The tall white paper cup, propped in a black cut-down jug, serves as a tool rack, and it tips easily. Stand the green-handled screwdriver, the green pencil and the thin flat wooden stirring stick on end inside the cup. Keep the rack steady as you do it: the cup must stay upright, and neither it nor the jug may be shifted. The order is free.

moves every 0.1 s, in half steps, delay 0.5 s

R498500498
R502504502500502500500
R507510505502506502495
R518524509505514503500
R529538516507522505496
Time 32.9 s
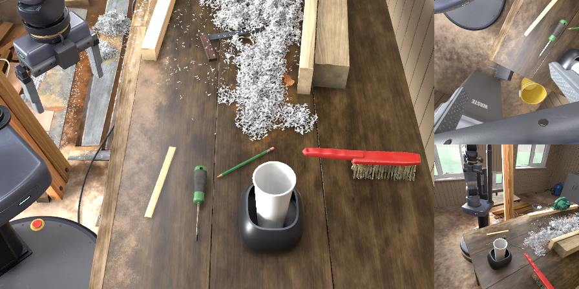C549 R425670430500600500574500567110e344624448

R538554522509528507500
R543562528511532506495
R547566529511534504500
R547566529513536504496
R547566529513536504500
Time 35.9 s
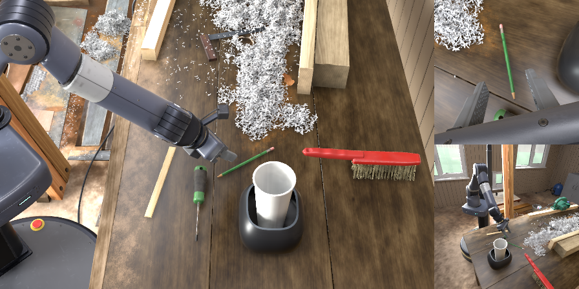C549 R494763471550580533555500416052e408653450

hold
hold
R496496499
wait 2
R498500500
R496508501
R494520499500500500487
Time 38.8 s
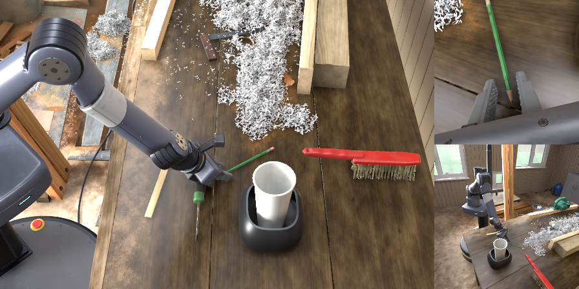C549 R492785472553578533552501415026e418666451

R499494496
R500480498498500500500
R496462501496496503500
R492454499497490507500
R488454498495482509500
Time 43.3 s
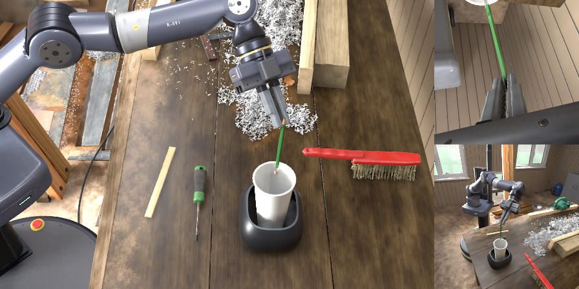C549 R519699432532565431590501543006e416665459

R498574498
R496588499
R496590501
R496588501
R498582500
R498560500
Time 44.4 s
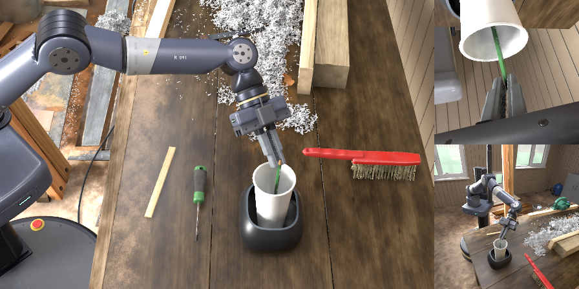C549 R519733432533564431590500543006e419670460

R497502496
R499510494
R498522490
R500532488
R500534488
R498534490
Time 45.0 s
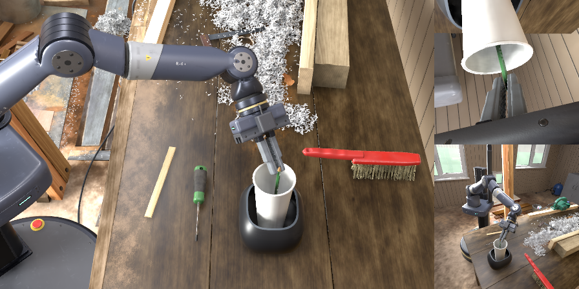C549 R519735432533564431590500543006e420671460

R497528494
R498520498502500500500
R498512498
R498506498500500500510
R498502500500500500508
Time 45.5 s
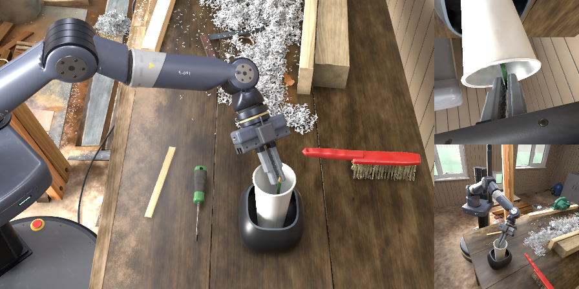C549 R519742429533564431590500543006e422675459

hold
hold
R498498498
hold
hold
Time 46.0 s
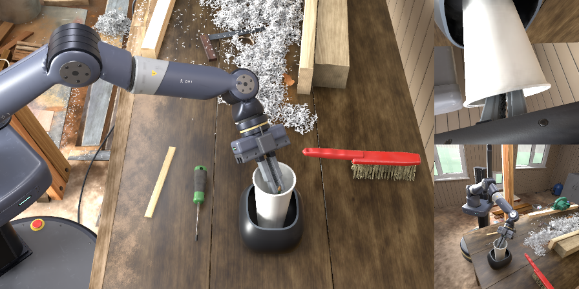C549 R519747429533565431590500543012e423676459

hold
R496490503
R493478509
R491462518
R486450525
R478442538
R468444552500504502504
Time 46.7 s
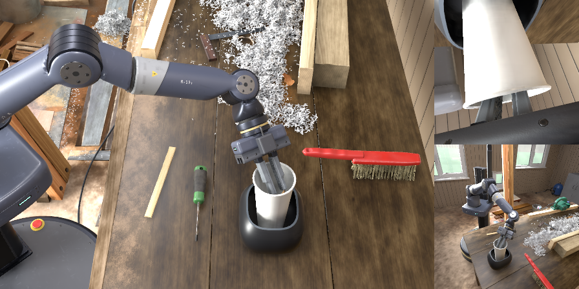C549 R519747429533565431590500543014e423676459

R457464563504508501500
R446490567507514503506
R432514571509520503500
R426536572511524504505
R424546571513526504500
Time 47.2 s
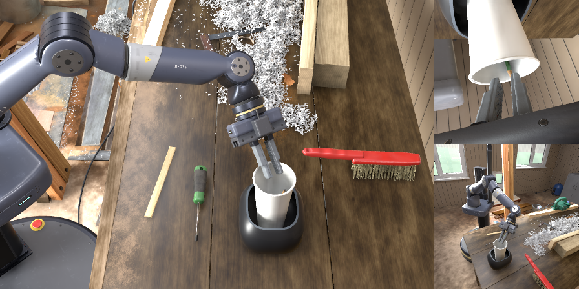C549 R515736436532565431590500543015e417668463

R424548569515528504506
R422548571514530502500
R424548571514528502505
R424550571514526502500
R422550569514528502506
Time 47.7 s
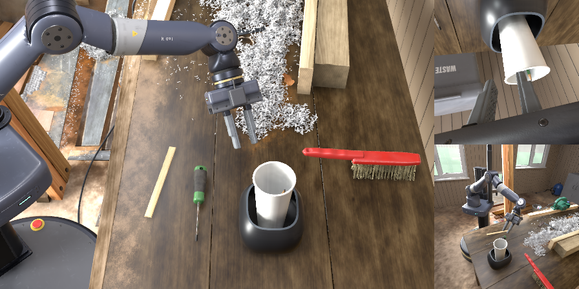C549 R499738455519571432596500527029e413664472

R422548569514528500500
R424546569514526500506
R433542563514524500500
R442538554512522498500
R457526537508516499500
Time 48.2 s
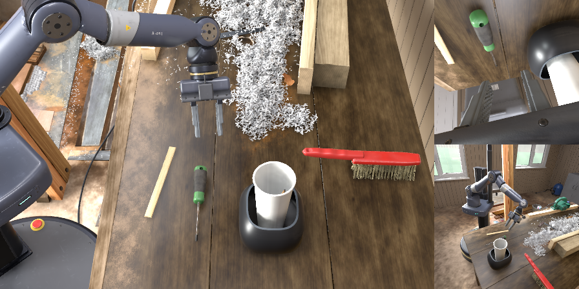C549 R479752474501580439600500501044e410665480

R473516522506510499500
R487506510
hold
hold
hold
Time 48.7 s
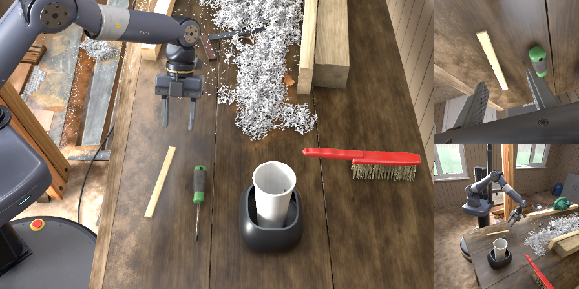C549 R461763491490586450598500479052e407664486

hold
hold
R500500498
hold
R500500498
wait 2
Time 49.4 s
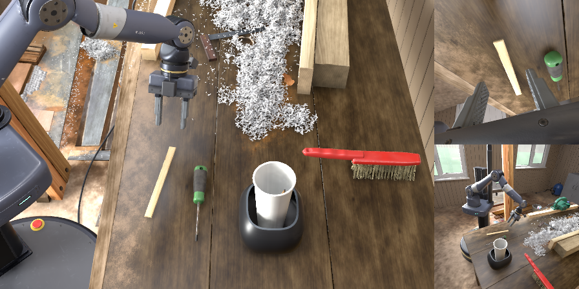C549 R458765493488587452597500476052e406664486

R497508496496500501500
R497520494494500501491
R495540491488500504500
R492554485484500504486
R492562485483500505500
R492556487484502502500
R495548491488502502500
R497532494494500501500
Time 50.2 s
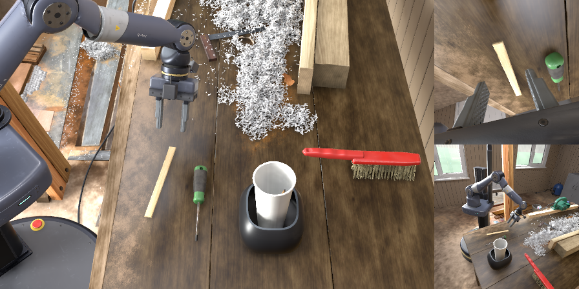C549 R458769492487584448597500476043e408669488

R497520496
R498510498
hold
hold
hold
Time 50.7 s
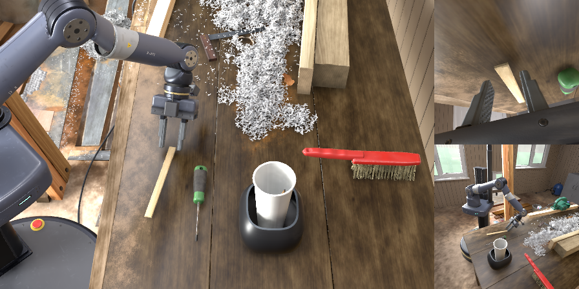C549 R457783489484577438597500475037e413682493

R498502498
R498504498
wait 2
R498494498
R500486500500500500503
R501480504
R501482506500500500497
R501498506
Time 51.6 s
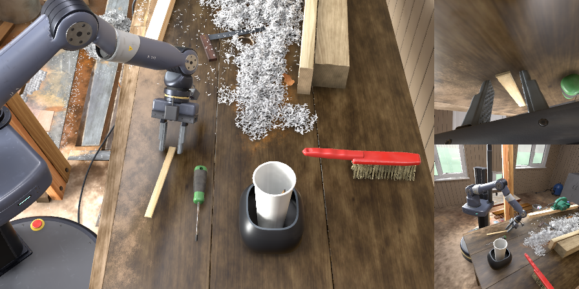C549 R457785489484576437597500475037e414683493

R501516504
R500520502
R500510500
R500504498
hold
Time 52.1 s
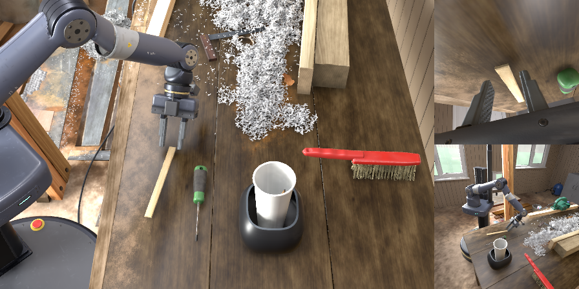C549 R457782490484576437597500475037e413681493

hold
R498492498502500500503
R497482496
R497478492500500500500
R497486492500500500497
R497502492
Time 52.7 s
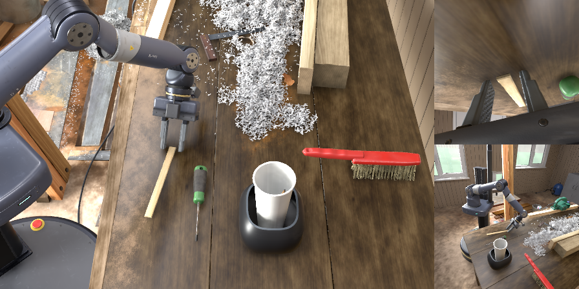C549 R458785491484576437597500475037e414684494

R497516494
R497518496
R498512498
hold
hold
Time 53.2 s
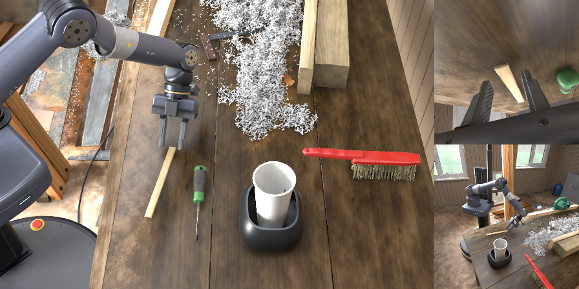C549 R457782489484577438597500475037e413681492

R500492500500500500503
R500482500
R500478502
R499486504500500500497
R499502506
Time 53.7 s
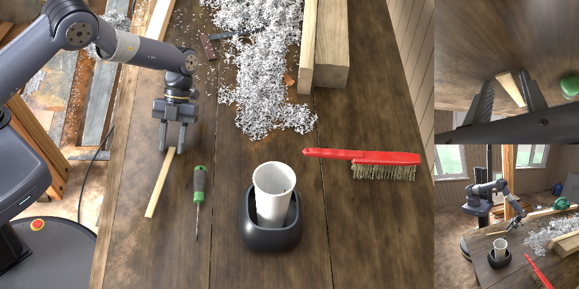C549 R457785489484577438597500475037e414682493

R501516504
R500518500
R500512498
hold
hold
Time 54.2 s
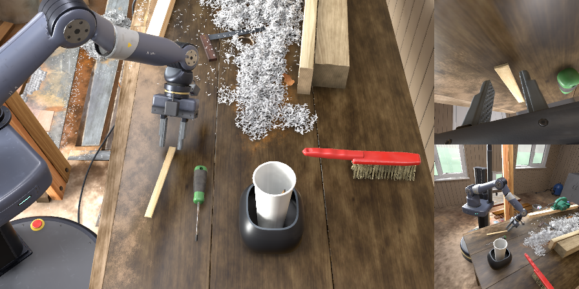C549 R457782490484577438597500475037e413681493

R497500494500500500494
R496500490500500500463
R496500490
hold
hold
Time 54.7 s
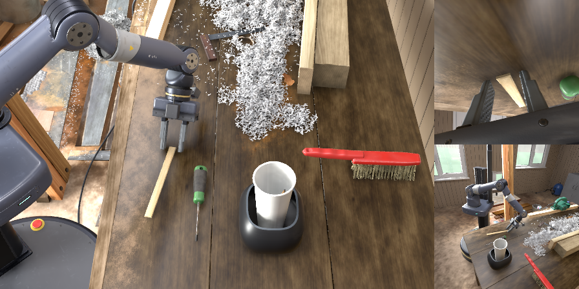C549 R457785490484577438597500475037e414683493

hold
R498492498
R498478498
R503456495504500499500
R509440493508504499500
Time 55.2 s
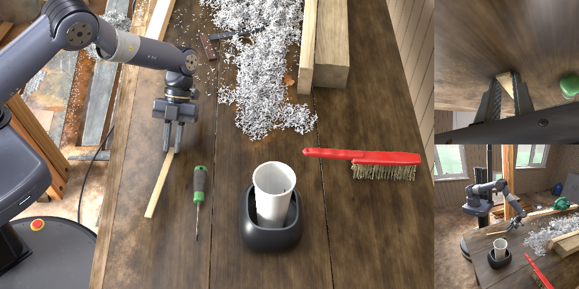C549 R457785489484577438597500475017e414683493

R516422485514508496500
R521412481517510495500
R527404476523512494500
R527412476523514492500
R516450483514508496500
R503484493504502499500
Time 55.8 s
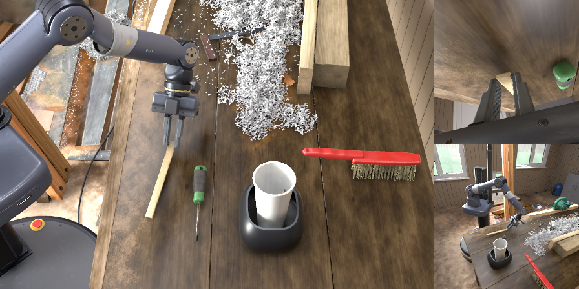C549 R459775488484579441596500474018e411673488

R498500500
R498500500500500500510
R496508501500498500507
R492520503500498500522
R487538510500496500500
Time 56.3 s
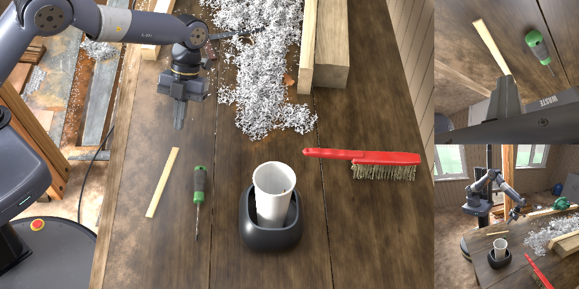C549 R464756483483589457594501465000e408661478

R482556515502492498533
R480568517502492498500
R480572517502492498511
R486574512
R491568507502496500500
